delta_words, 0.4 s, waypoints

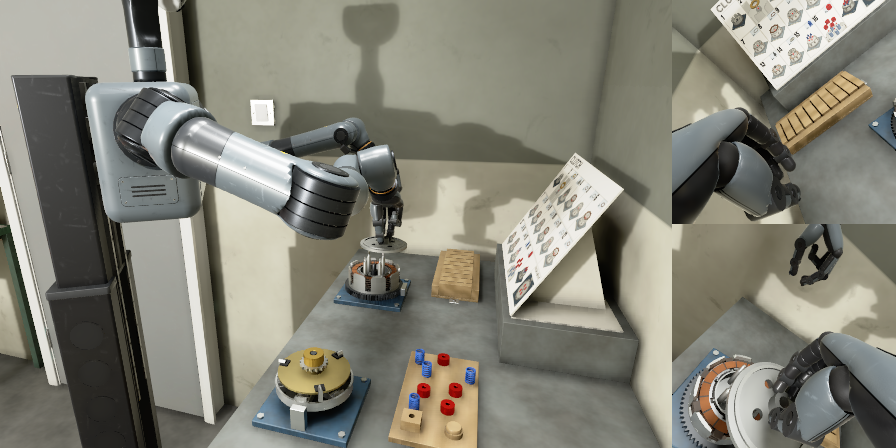R 108 350 1017, -1 100 -1, 38 1 92, 14, tips 16 33 123, 25 63 124, 6 64 124, -14 43 56. L 139 320 1284, 0 100 1, -96 0 30, 13, tips 17 -32 124, 25 -62 124, 6 -61 124, -13 -40 66. Base. Camera 524, 0 30 95, 100 1 0

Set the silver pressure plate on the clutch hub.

R left 17 down 27 away 43 tipaway 1 ccw 5 close 14t503520493i499490497m500489496r500500500 L right 0 open 1t500500500i500500500m500500500r500500500
